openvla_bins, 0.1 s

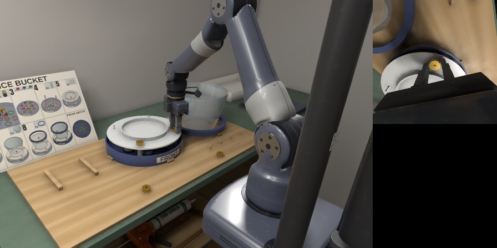R -43 15 1111, -4 90 42, 51 38 -77, 32. Base. Camera 583, 4 -90 -42

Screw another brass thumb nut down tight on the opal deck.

128 123 126 128 128 128 74 128 128 128
